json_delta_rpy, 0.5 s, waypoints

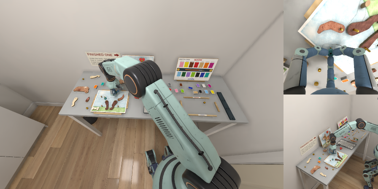R 549 301 39, 0 0 -100, -9 100 0, 14, tips 0 -15 133, 13 7 133, -13 7 133. Base. Camera 46 195 665, 57 -12 -81, -21 -98 0

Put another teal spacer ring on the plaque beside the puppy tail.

{"arm": {"position": {"x": 0.1, "y": 0.3, "z": -16.7}, "rotation": {"roll": 0.0, "pitch": -0.4, "yaw": -0.5}, "grip": 0.00, "thumb": {"thumb_x": 0.0, "thumb_y": 2.1, "thumb_z": -0.4}, "index": {"index_x": -2.1, "index_y": -1.8, "index_z": -1.3}, "middle": {"middle_x": 3.5, "middle_y": -1.6, "middle_z": -2.2}}}
